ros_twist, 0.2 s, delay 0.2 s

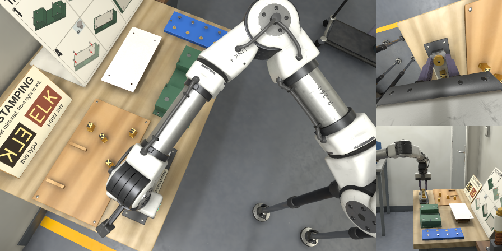R 653 156 46, 0 0 -100, 100 0 0, 32. Base. Camera 566 231 771, 8 -41 -91, -91 -40 10

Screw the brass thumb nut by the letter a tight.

twist: {linear: {x: 0.000, y: 0.000, z: 0.000}, angular: {x: 0.00, y: 0.00, z: 1.91}}
gripper: {position: 0.031}
cmd_vel: {linear: {x: 0.000, y: 0.000}, angular: {z: 0.00}}
